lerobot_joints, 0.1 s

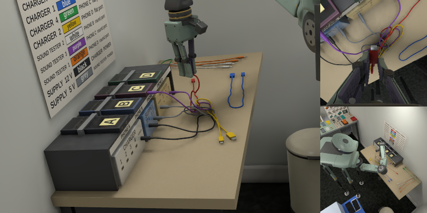R joints 20 109 -73 121 115 -94 92, 496 270 958, 1 -1 -100, 22 -98 1, 16. Torso joints 619. Base. Camera -564 892 1360, 83 -40 -38, -49 -86 -17
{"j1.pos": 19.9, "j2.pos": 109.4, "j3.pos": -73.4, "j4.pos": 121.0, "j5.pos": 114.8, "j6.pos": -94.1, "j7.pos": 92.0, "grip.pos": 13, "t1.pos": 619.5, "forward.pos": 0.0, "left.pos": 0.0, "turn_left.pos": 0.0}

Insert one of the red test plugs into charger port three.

{"j1.pos": 12.1, "j2.pos": 110.4, "j3.pos": -74.1, "j4.pos": 120.3, "j5.pos": 115.3, "j6.pos": -92.7, "j7.pos": 93.4, "grip.pos": 0, "t1.pos": 619.6, "forward.pos": 0.0, "left.pos": 0.0, "turn_left.pos": 0.0}
